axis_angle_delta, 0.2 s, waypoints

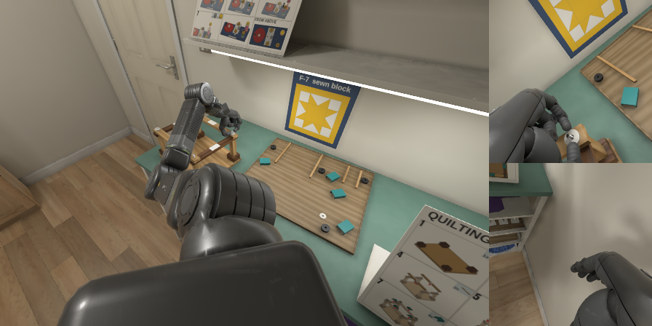R 277 -376 204, -25 4 -97, 95 -16 -26, 96, tips 15 -12 123, 21 106 124, 4 106 125, -13 107 122, -28 104 102. L 81 743 148, 5 -6 -100, -81 -59 0, 8, tips 18 -30 107, 18 -62 108, 7 -45 64, -10 -43 57, -22 -41 52. Base. Head 79 44. Camera 5 82 622, 14 71 -69, 98 -19 0

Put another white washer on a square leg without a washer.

right position: 0.0 0.0 0.0
left position: 0.0 0.0 -0.3; rotation: -0.18 -0.98 0.02 0.6; gripper: 0.0; thumb: 0.0 -0.3 -0.2; index: 0.0 0.4 -0.2; middle: 0.0 0.0 0.0; ring: 0.0 0.0 0.0; little: 0.0 0.0 0.0
base: 0.0 0.0 0.0
